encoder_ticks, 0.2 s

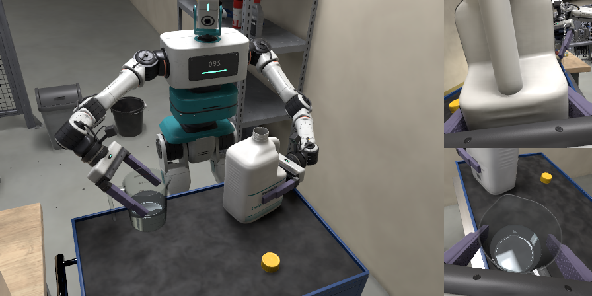R joints 67 52 -34 56 -81 89 -61, 618 -378 95, 38 64 -67, 86 -51 0, 115. L joints 62 12 -57 49 -42 45 -87, 667 -91 81, 27 -96 -5, -96 -27 -1, 117. Torso joints 374. Camera 1402 -528 791, -75 35 -56, 39 92 4
2806,2636,1667,2680,1126,3063,1350,115,2755,2184,1403,2610,1567,2563,1061,117,374

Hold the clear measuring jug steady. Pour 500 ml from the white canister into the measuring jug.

2804,2638,1667,2684,1127,3063,1352,105,2755,2185,1402,2611,1567,2565,1062,107,374
